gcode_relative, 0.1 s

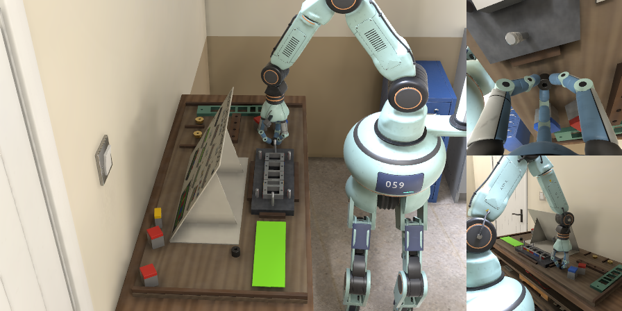R -67 -406 37, 0 0 -100, -70 -71 0, 18, tips 0 -16 146, 16 9 145, -14 8 146. Base. Camera 1689 -372 1165, -82 -8 -56, -8 100 -3

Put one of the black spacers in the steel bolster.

G91 G1 X1.4 Y0.0 Z10.0 A0.0 B0.0 C0.0 S2.9
